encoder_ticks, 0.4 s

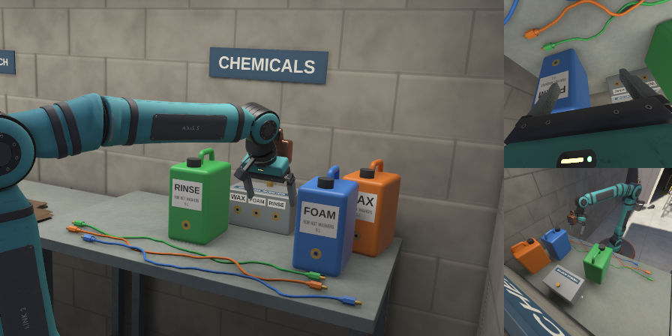R joints 12 -13 105 12 63 -28, 615 -79 210, 46 9 -88, -21 98 -1, 110. Camera -329 -780 520, 76 62 -20, 64 -77 6
2189,1902,3237,2187,2764,1734,110

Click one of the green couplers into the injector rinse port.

2077,1914,3323,2219,2579,1749,110
